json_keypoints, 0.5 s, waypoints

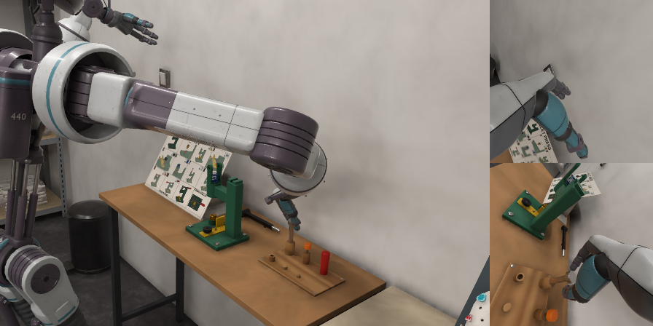R 580 -462 131, 33 -18 -93, 58 81 5, 25, tips 22 26 153, 22 88 155, 8 54 93. L 756 336 645, 48 -84 -27, -71 -55 44, 119, tips 21 14 152, 30 -130 154, 6 -130 154. Base. Camera -735 -1159 837, 78 53 -33, 57 -82 5
{"right": {"points": [539.6, -440.5, 242.6, 566.6, -479.9, 130.2, 592.5, -443.5, 132.6], "thumb": [21.6, 26.2, 153.5], "index": [22.3, 88.3, 154.6], "middle": [8.2, 54.2, 92.9]}, "left": {"points": [699.0, 436.8, 677.4, 706.6, 298.4, 675.5, 805.6, 374.4, 614.3], "thumb": [21.4, 13.5, 151.9], "index": [29.9, -129.6, 153.6], "middle": [5.8, -130.1, 154.5]}, "base": [0.0, 0.0, 0.000]}

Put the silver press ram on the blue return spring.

{"right": {"points": [539.7, -441.3, 243.3, 568.3, -476.2, 130.7, 589.4, -446.7, 132.7], "thumb": [21.6, 32.5, 152.7], "index": [22.4, 85.1, 154.6], "middle": [7.8, 54.3, 92.9]}, "left": {"points": [699.1, 437.1, 677.3, 706.6, 298.6, 675.4, 805.6, 374.7, 614.2], "thumb": [21.3, 13.5, 151.9], "middle": [5.8, -130.0, 154.5]}, "base": [-0.1, 0.1, 0.000]}
